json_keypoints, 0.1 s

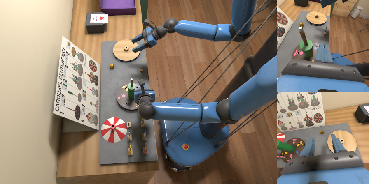R 450 -267 180, 82 4 -58, 4 -100 0, 56. L 428 -25 146, -1 -83 -56, -100 1 0, 3. Base. Camera 515 499 1090, -6 -46 -88, -100 8 3
{"right": {"points": [352.4, -270.7, 248.8, 448.8, -228.6, 179.7, 451.9, -304.4, 179.5]}, "left": {"points": [428.4, 73.8, 213.3, 416.2, -25.3, 145.8, 438.9, -25.6, 145.9]}, "base": [0.0, 0.0, 0.000]}

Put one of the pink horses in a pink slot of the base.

{"right": {"points": [377.8, -310.0, 225.5, 479.9, -284.1, 156.7, 470.8, -359.3, 156.6]}, "left": {"points": [423.5, 64.1, 201.3, 413.1, -35.3, 134.1, 433.1, -35.5, 134.3]}, "base": [-0.2, 0.1, 0.000]}
